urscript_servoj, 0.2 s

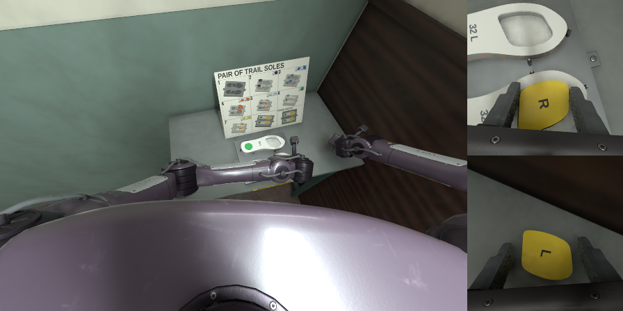R joints 62 68 -104 87 -18 -46 -46, 536 -507 880, 53 -48 -70, -67 -74 0, 73. L joints 38 -9 -85 75 -6 -84 -90, 428 -205 913, 59 -2 -81, -3 -100 0, 55. Torso joints 841. Base. Camera 119 -2 1532, 45 2 -89, 4 -100 0
servoj([1.0889, 1.1918, -1.8186, 1.5266, -0.3185, -0.7953, -0.8006]) # right
rq_move(87) # right
servoj([0.6581, -0.1624, -1.4799, 1.3154, -0.1076, -1.4614, -1.5773]) # left
rq_move(127) # left
set_torso([0.841])
set_base([0.000, 0.000, 0.0000])

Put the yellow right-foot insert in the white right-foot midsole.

servoj([1.0897, 1.1935, -1.8175, 1.5280, -0.3205, -0.7946, -0.8003]) # right
rq_move(135) # right
servoj([0.6571, -0.1602, -1.4784, 1.3177, -0.1088, -1.4625, -1.5780]) # left
rq_move(92) # left
